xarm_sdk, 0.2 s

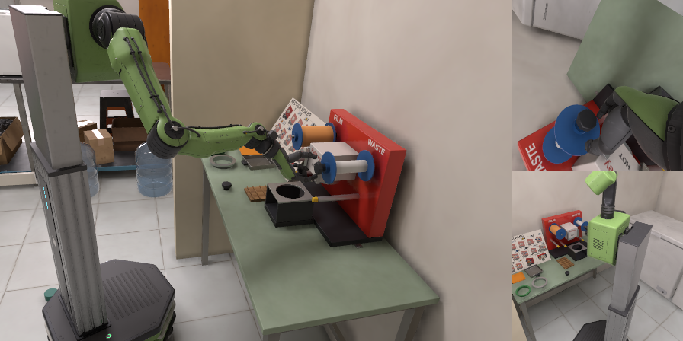R 519 -559 260, 92 -38 -2, -17 -38 -91, 30, tips 15 15 125, 15 78 126, 6 43 74, -10 40 66. Base. Camera -342 -1272 775, 59 68 -44, 78 -62 8
arm.set_servo_cartesian([518.6, -559.0, 259.6, -91.0, -24.9, -112.0])
arm.set_gripper_position(267)
arm.move_thumb(15.4, 15.4, 124.5)
arm.move_index(14.6, 77.8, 125.6)
arm.move_middle(6.4, 43.4, 74.3)
arm.move_ring(-10.0, 40.3, 66.4)
base.move(0.0, 0.0, 0.0)

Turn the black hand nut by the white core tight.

arm.set_servo_cartesian([511.7, -574.6, 246.6, -91.3, -24.9, -111.8])
arm.set_gripper_position(261)
arm.move_thumb(15.6, 16.1, 124.5)
arm.move_index(14.7, 77.0, 125.5)
arm.move_middle(5.9, 43.4, 74.1)
arm.move_ring(-10.0, 39.9, 66.1)
